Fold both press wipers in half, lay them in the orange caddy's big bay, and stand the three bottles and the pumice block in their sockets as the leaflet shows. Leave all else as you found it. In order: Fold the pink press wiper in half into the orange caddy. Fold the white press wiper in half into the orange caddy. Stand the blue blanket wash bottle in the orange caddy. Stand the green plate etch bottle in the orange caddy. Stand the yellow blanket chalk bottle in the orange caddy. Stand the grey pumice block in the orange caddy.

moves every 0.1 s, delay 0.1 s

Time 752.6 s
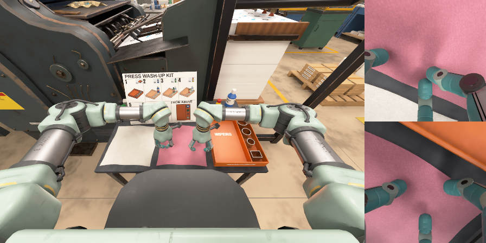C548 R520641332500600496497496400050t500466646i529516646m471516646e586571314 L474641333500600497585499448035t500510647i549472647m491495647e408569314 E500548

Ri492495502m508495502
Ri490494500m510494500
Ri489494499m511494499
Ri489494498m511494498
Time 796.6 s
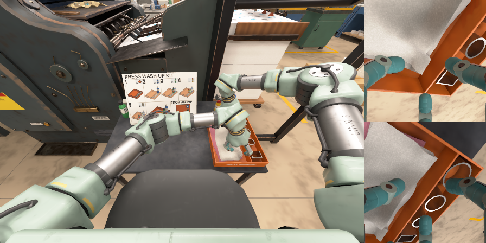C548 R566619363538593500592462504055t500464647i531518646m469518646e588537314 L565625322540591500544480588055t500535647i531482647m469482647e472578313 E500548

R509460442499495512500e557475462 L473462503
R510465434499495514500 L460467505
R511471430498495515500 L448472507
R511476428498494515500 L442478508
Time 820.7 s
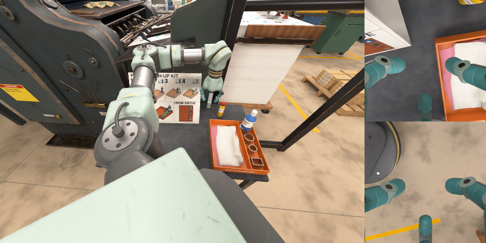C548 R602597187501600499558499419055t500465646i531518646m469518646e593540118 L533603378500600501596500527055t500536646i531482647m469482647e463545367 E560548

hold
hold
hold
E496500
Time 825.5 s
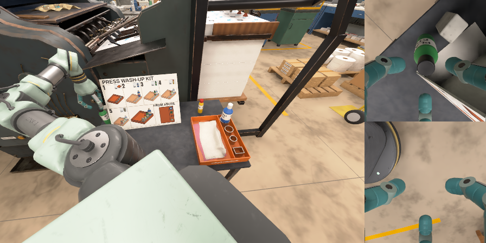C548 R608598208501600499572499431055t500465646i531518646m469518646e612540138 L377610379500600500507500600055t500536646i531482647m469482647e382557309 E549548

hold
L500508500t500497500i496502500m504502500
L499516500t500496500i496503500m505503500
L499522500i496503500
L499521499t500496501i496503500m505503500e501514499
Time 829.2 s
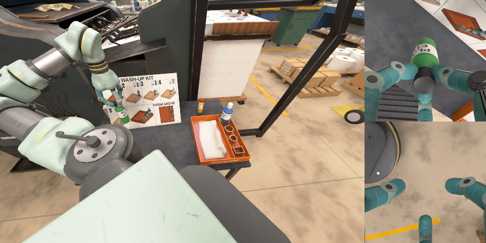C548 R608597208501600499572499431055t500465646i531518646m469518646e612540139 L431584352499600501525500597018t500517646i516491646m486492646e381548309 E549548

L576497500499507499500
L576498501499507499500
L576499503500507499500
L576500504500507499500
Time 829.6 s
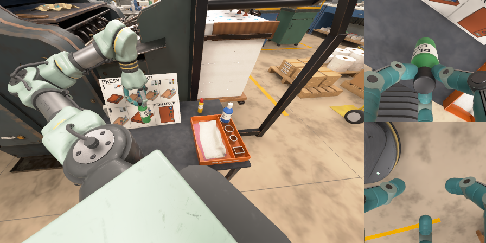C548 R608597208501600499572499431055t500465646i531518646m469518646e612540138 L458584353500600500533500594018t500517646i516491646m486492646e395548331 E549548

L576500504500507499500
L576502505500506499500
L576503505500506500500
L575504506500506500500m537521467
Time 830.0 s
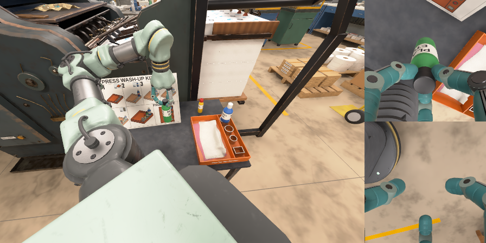C548 R608597208501600499572499431055t500465646i531518646m469518646e611540138 L484585355500600500540501592018t500517646i516491646m486492646e418547350 E549548

L575504506500507499500
L575505506501506499500e572499526
L575506505501506499500e572497520
L575507505501506499500e574499515
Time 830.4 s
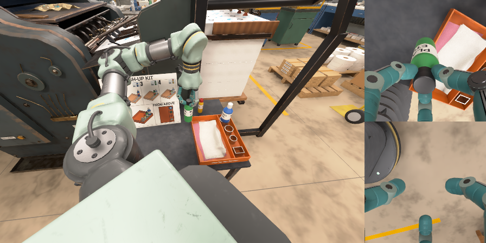C548 R608597208501600499572499431055t500465646i531518646m469518646e611540138 L511587358500600500547501588018t500517646i516491646m486491646e443546360 E549548

L575508504500506499500
L575510504500505499500
L573513503501504499500
L571515501501504499500
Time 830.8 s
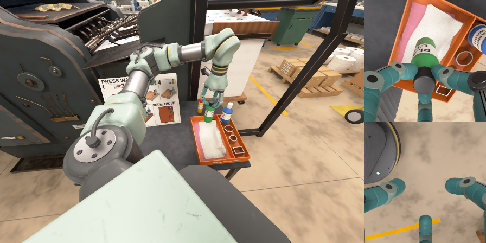C548 R608597208501600499572499431055t500465646i531518646m469518646e611540138 L537592360500600499552501585018t500517646i516491646m486491646e468547362 E549548

L566517500501504499500
L558520498
L546522497
L534522497
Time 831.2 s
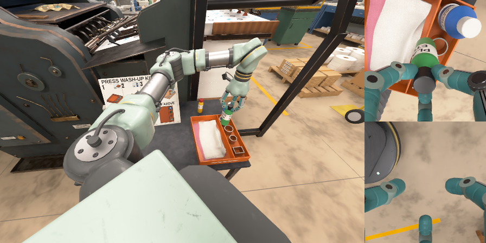C548 R607597208501600499572499431055t500465646i531518646m469518646e610540138 L558599359500600500555501583018t500517646i516491646m486491646e489550359 E549548

L521517498
L509510499
hold
hold
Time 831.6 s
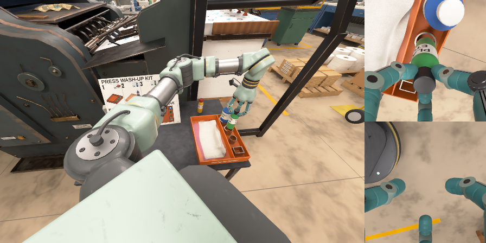C548 R607597208501600499572499431055t500465646i531518646m469518646e610540138 L564604359500600500555500583018t500517646i516491646m486491646e494552358 E549548

hold
hold
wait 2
L498498501
hold
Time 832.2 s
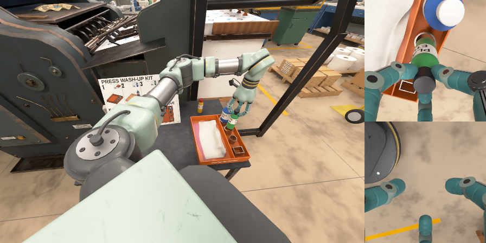C548 R607597208501600499572499431055t500465646i531518646m469518646e610540138 L564604359500600500555500583018t500517646i516491646m486491646e494553358 E549548

hold
hold
L499503500
L499508500500500501500
L499515500
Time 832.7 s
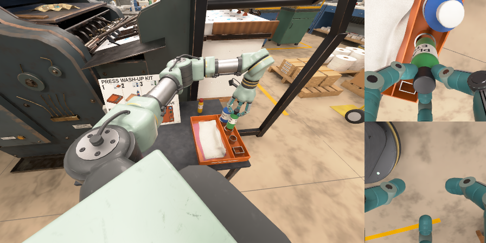C548 R607597208501600499572499431055t500465646i531518646m469518646e611540138 L564605359500600500555500583018t500517646i516491646m486491646e494553358 E549548

L499518500
L499520500
L498520499
L498519499
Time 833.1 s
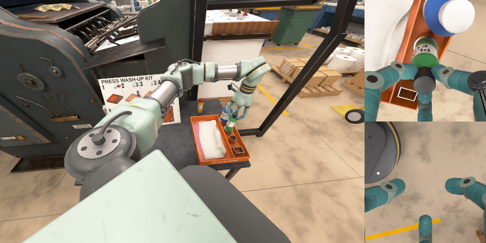C548 R607597208501600499572499431055t500465646i531518646m469518646e610540138 L564612359499600500555501583018t500517646i516491646m486491646e494557357 E549548

L498516500
L499510500
hold
hold
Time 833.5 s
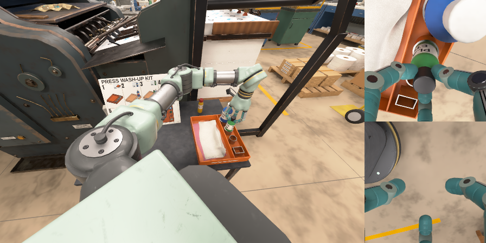C548 R607597208501600499572499431055t500465646i531518646m469518646e610540138 L564617359499600500555500583018t500517646i516491646m486491646e494560357 E549548

hold
Lt500477487i471517478m530516478
L498499500t500492496i489507494m511506494
Lt500501500i501500500m499500500
Lt500502500i501499500m498499500
Lt500503500i502498500m498499500
Lt500503500i503498500m497498500
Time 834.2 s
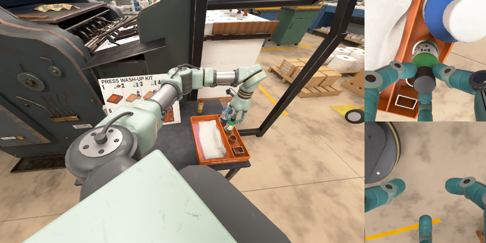C548 R607597208501600499572499431055t500465646i531518646m469518646e611540138 L564617359499600500555500583024t500520646i518489646m483490647e494560357 E549548

Lt500513500i511494500m488493500
Lt500514500i512494500m487492500
Li509495500
Lm495497500
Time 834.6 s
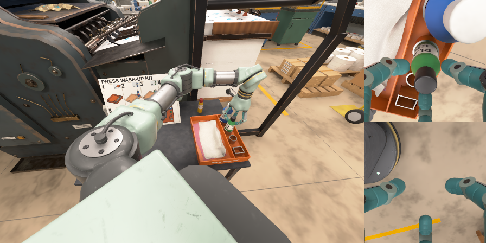C548 R607597208501600499572499431055t500465646i531518646m469518646e611540138 L564617359499600500555500583050t500534646i529484646m472483647e494560357 E549548

hold
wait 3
L499497499
L499487500
L498474501
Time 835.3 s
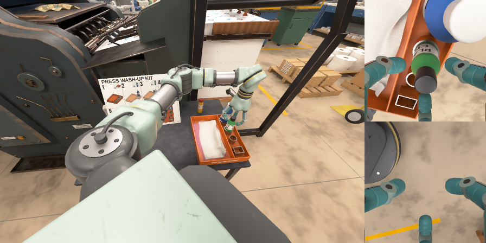C548 R607597208501600499572499431055t500465646i531518646m469518646e611540138 L564616359499600500555500583053t500535646i530483647m470482647e494560357 E549548

L493460507
L485453515
L473456529
L462466541
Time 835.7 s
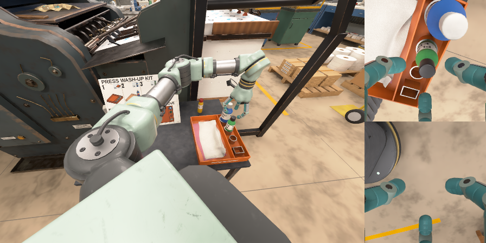C548 R607597208501600499572499431055t500465646i531518646m469518646e610540138 L560602364499600500555500583053t500535646i530483647m470482647e490550359 E549548

L455483551e464491508
L452499556
L452515557
L454524557
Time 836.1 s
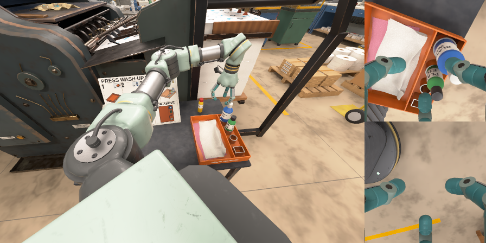C548 R608596208501600499572499431055t500465646i531518646m469518646e611539138 L544598382500600500555500583053t500535646i530483647m470482647e478547362 E549548

L456530554
L458531551
L466527542501500499500
L474522532
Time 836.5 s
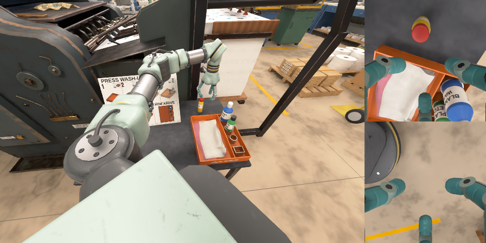C548 R608596208501600499572499431055t500465646i531518646m469518646e611539138 L530609400500600499555501583053t500535646i530483647m470482647e471552362 E549548

L485512518
L493505507
hold
hold
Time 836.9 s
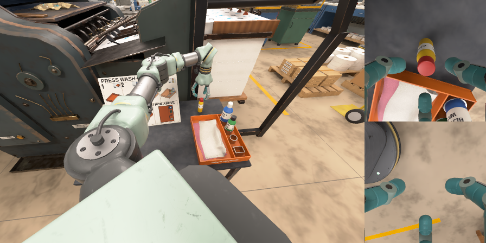C548 R608596208501600499572499431055t500465646i531518646m469518646e611539138 L526613405500600500555500583053t500535646i530483647m470482647e470553362 E549548

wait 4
L500498499
hold
hold
L500507498t500496500i496502500m505503500
L499516498
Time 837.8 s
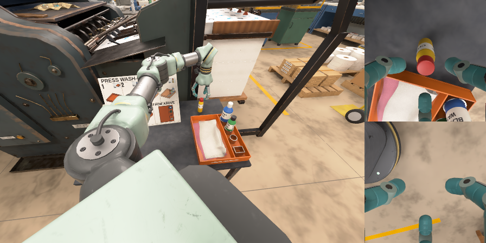C548 R608596208501600499572499431055t500465646i531518646m469518646e611539138 L527612405500600500555500583053t500535646i530483647m470482647e470554362 E549548

L499522498t500496500i496502500m505503500
L499522499t500496500i496503500m505503500
L500514500t500496500i496503500m505503500
L499507499t500496500i496502500m505503500
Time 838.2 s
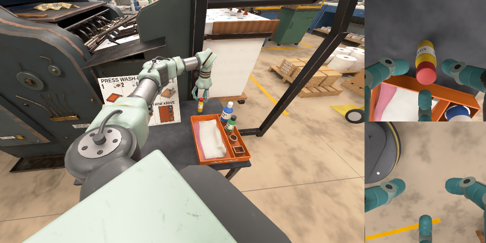C548 R608596208501600499572499431055t500465646i531518646m469518646e611539138 L527620405500600500555500583041t500529646i525486647m476486647e470558362 E549548

Lt500496500i496502500m505503500
Lt500496500i496502500m505503500
Lt500496500i496502500m505503500
Lt500496500i496502500m505503499
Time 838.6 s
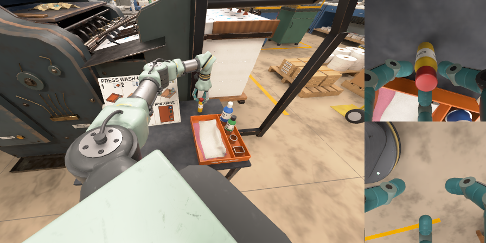C548 R608596208501600499572499431055t500465646i531518646m469518646e611539138 L527621405500600500555500583030t500524646i521488647m482489647e470558362 E549548

Lt500496500i496502500m505503499
Lt500496500i496503500m505503500
Lt500501500i496503500m500501500
Lt500494497i492505496m508505495
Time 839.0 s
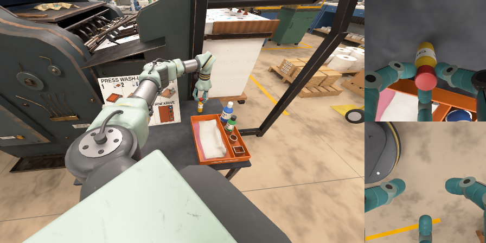C548 R608596208501600499572499431055t500465646i531518646m469518646e611539138 L527621405500600500555500583023t500521647i517490647m486491647e470558362 E549548

Lt500481491i478513486m523513484
Lt500476487i473515480m528516479
Lt500477488i474515482m526515481
hold
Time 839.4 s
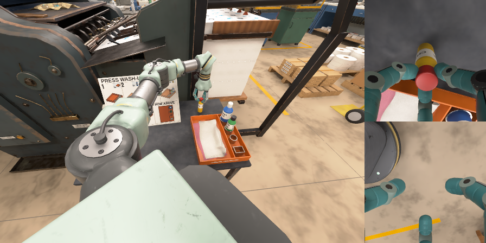C548 R608596208501600499572499431055t500465646i531518646m469518646e611539138 L527621405500600500555500583019t500520646i515491646m487492646e470558362 E549548

hold
L500485498
L502471495
L508456483
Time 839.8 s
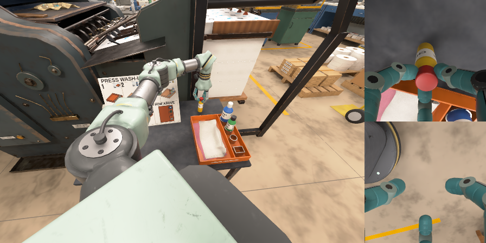C548 R608596208501600499572499431055t500465646i531518646m469518646e611539138 L527617404500600500555500583019t500520646i515491646m487492646e470556362 E549548

L513450468
L519451451
L521456440t500475486i472518478m528518477
L523466433t500472484i469520475m531519474
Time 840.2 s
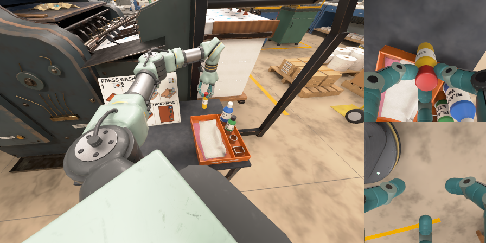C548 R608596208501600499572499431055t500465646i531518646m469518646e611539138 L533601390500600501555499583019t500520646i515491646m488492646e468548362 E549548

L524474429t500470481i467521470m534521469
L526483427i467521471m534521470
L529492426
L534502430m533521470
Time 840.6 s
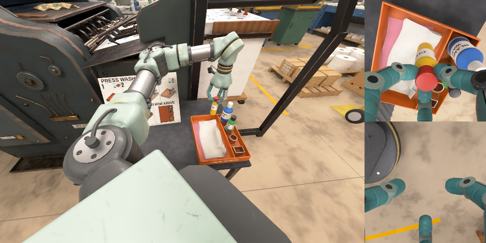C548 R608596208501600499572499431055t500465646i531518646m469518646e611539138 L542594366500600501555499583018t500520645i515491645m488492645e472546362 E549548

L540512435
L545519446e553520489
L547524458
L541526473499500500500
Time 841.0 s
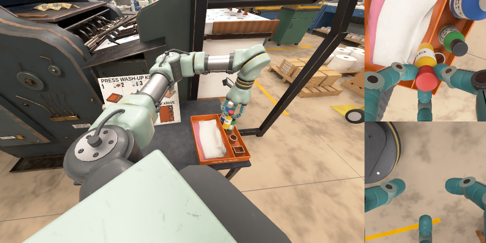C548 R608596208501600499572499431055t500465646i531518646m469518646e611539138 L557600346500600501555500583018t500520645i515491645m488492645e489551359 E549548

L531524484
L517516493
hold
Lt500475486i472519478m528519477
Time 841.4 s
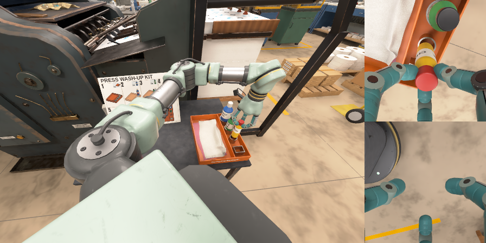C548 R607595208501600499572499431055t500465646i531518646m469518646e610539138 L566606342500600500555500583018t500520645i515491645m488492645e497555356 E549548

Lt500478489i477517483m524517482
hold
hold
hold
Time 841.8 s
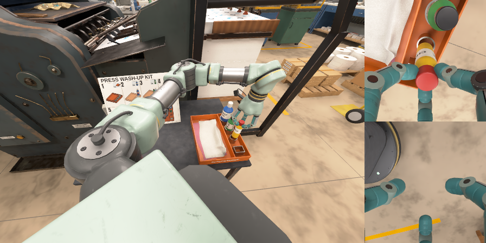C548 R607595208501600499572499431055t500465646i531518646m469518646e610539138 L566606342500600500555500583019t500520646i515491646m488493645e497555356 E549548

hold
L498499501
hold
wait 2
L498503499502500499500
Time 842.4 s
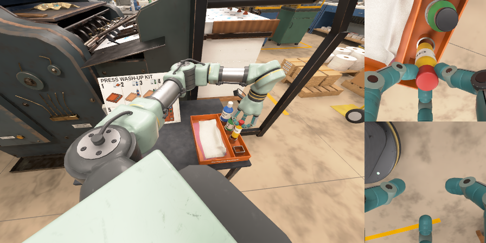C548 R607595208501600499572499431055t500465646i531518646m469518646e610539138 L566607343500600500555500583019t500520646i515491646m488493645e497555356 E549548

L498508498504500498500
L498514498504500499500
L499518499503500499500
L499520499
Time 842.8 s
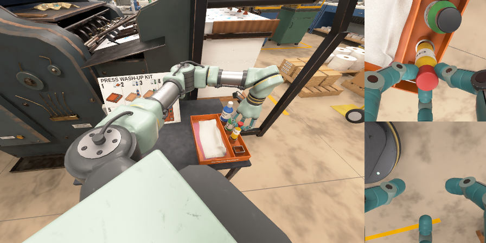C548 R607595208501600499572499431055t500465646i531518646m469518646e611539138 L566611342501600504555496583019t500520646i515491646m488493645e497558356 E549548

L499521499
L499519500
L499516500t500477488i477517483m523517483
L499510500
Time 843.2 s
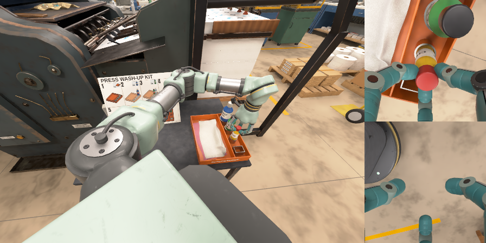C548 R607595208501600499572499431055t500465646i531518646m469518646e610539138 L566618342501600504555496583019t500521646i515491646m488493645e496563356 E549548

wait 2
L498499500
hold
Lt500482491i482514488m518513488
Lt500494498i494505497m507505497
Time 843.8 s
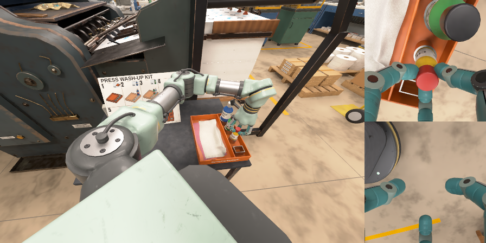C548 R608595208501600499572499431055t500465646i531518646m469518646e610539138 L566619342501600505555495583020t500522647i516491646m487493646e496563356 E549548

Lt500501500i501500500m499500500
Lt500502500i502499500m498499500
Lt500503500i502498500m497498500
Lt500503500i503498500m497498500
Lt500512500i511493500m486492500
Li512493501m486492501
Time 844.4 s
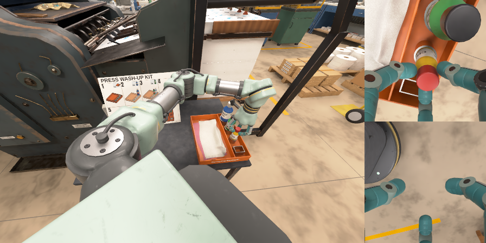C548 R608595208501600499572499431055t500465646i531518646m469518646e610539138 L566620342501600504555496583028t500526647i519489646m484491646e496563356 E549548

Lt500507500
hold
L499499500i502499500
hold
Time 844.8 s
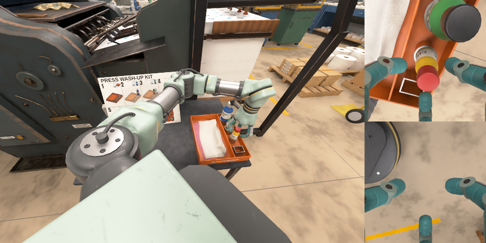C548 R607595208501600499572499431055t500465646i531518646m469518646e610539138 L566620342501600505555495583052t500535647i530483647m471483647e496563356 E549548

L499497500
L498487500
L495475502
L485465508
L473461514501501499500
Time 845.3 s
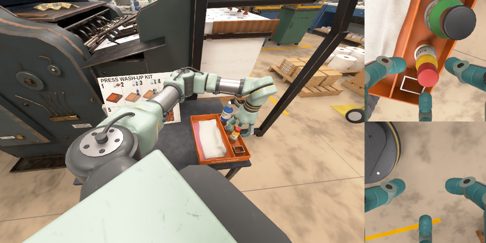C548 R607595208501600499572499431055t500465646i531518646m469518646e610539138 L565615343501600505555495583053t500535647i530483647m471483647e495559357 E549548

L457463521
L445467525501501499500
L436471527501501499500
L432474526502502498500
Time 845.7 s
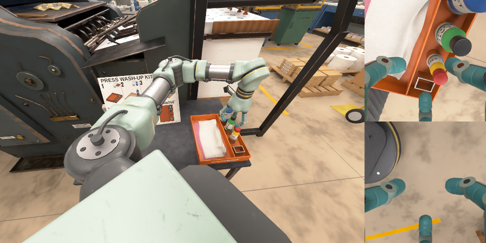C548 R607595208501600499572499431055t500465646i531518646m469518646e610539138 L550603350503600506556494583053t500535647i530483647m471483647e477551362 E549548

L429477524502502498500
L428479523502502498500
L427481521502502499500
L426482519502502498500
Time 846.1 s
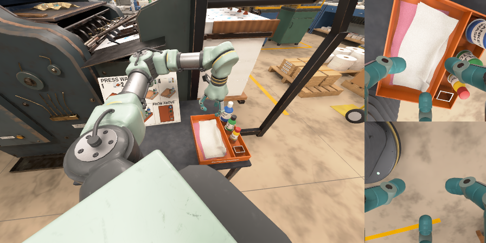C548 R608595208501600499572499431055t500465646i531518646m469518646e611539138 L526595358506599508558490581053t500535647i530483647m471483647e450547362 E549548

L425484517503502498500
L424485516503502498500
L424487514503502498500
L424488512502502498500
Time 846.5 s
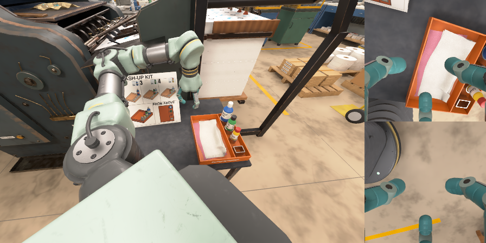C548 R608595208501600499572499431055t500465646i531518646m469518646e611539138 L500590365509599512559485579053t500535647i530483647m471483647e423546353 E549548

L423490511502502498500
L423491510503502498500
L423492508503502498500
L423493507503502497500
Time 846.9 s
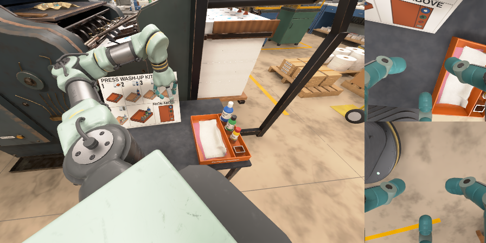C548 R608595208501600499572499431055t500465646i531518646m469518646e611539138 L474586369512598514561481577053t500535647i530483647m471483647e400548336 E549548

L422494505503502497500
L422495504503502497500
L422497503503502498500
L422499503503502498500
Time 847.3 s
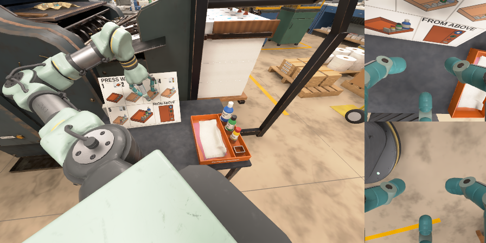C548 R608595208501600499572499431055t500465646i531518646m469518646e612539138 L447585371517597517562476575053t500535647i530483647m471483647e385549315 E549548

L422500502502502498500e476499450
L422501502502502498500e482501456
L422503501503502498500e486501461
L422506501503502498500e489501466
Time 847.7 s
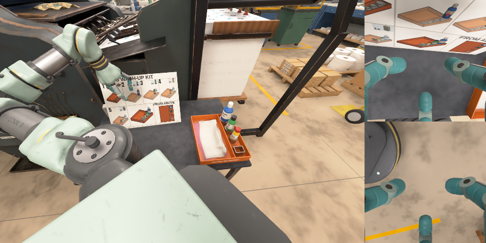C548 R608596208501600499572499431055t500465646i531518646m469518646e612539139 L420586372520596519563472572053t500535647i530483647m471483647e378550299 E549548

L422508501503502498500e492499475
L423512503502502498500e495499484
L425517506502502498500e498499495
L428522511502502498500e502502507
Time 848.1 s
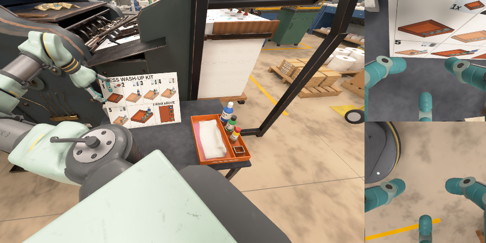C548 R608596208501600499572499431055t500465646i531518646m469518646e612539139 L393589373524595521564468570053t500535647i530483647m471483647e376550292 E549548

L437531519502501498500
L448539528502501499500
L467548534
L484552535
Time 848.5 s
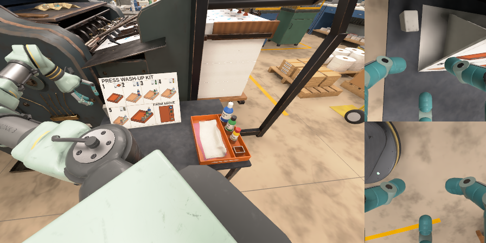C548 R608596208501600499572499431055t500465646i531518646m469518646e612539139 L372601380527594523564465568053t500535647i530483647m471483647e379553303 E549548

L497547529501501501500
L503537519e513523522
L503521509501500501500e507516510
Le502508503
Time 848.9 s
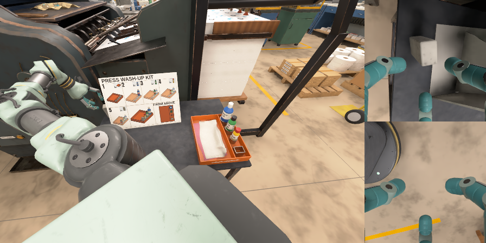C548 R608596208501600499572499431055t500465646i531518646m469518646e612539138 L370617389527593523565465568053t500535647i530483647m471483647e384560312 E549548

hold
hold
hold
hold
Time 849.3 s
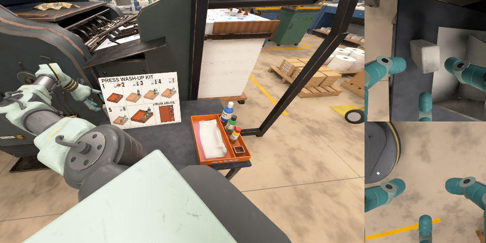C548 R608596208501600499572499431055t500465646i531518646m469518646e612539139 L370618390527594523565465568053t500535647i530483647m471483647e384560312 E549548

hold
hold
L501498498
hold
hold
